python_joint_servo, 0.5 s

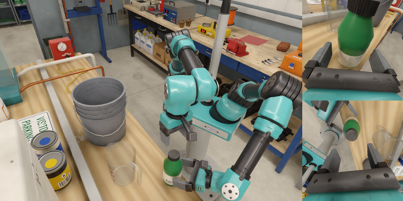R joints -41 53 55 -15 85 156, 649 144 256, 1 0 -100, 92 -38 1, 68. L joints 12 42 92 72 69 45, 640 178 71, 24 -96 -14, -97 -24 0, 94. Camera 1095 386 783, -64 -49 -60, -61 80 0
right.servo_j([-0.708, 0.918, 0.966, -0.269, 1.485, 2.722])
right.gripper.move(0.068)
left.servo_j([0.208, 0.740, 1.603, 1.252, 1.200, 0.778])
left.gripper.move(0.094)

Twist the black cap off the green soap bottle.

right.servo_j([-0.694, 0.917, 1.070, -0.275, 1.381, 2.738])
left.servo_j([0.161, 0.768, 1.597, 1.290, 1.160, 0.765])
